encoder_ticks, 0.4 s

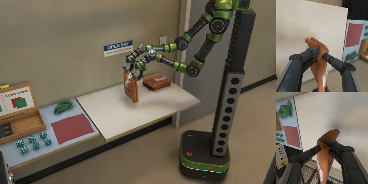R joints -20 38 55 39 -38 133, 759 100 1074, 30 27 -91, -61 -68 -40, 2, tips 0 -9 142, 12 10 144, -12 11 145. L joints -14 14 91 -51 -65 -128, 661 207 1074, 30 27 -91, 76 51 40, 2, tips 0 8 141, 12 -11 145, -12 -11 144. Torso joints 806. Base. Camera 301 1867 1981, 17 -84 -52, -98 -19 -1
1816,2476,2673,2497,1618,3556,2,0,-9,142,12,10,144,-12,11,145,1888,2213,3088,1473,1310,595,2,0,8,141,12,-11,145,-12,-11,144,806,0,0,2048

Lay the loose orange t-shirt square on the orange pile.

1814,2480,2665,2498,1622,3554,0,0,13,129,12,-8,135,-12,-8,135,1892,2213,3086,1475,1313,594,0,0,-13,129,12,8,136,-12,8,135,806,-34,-108,2049
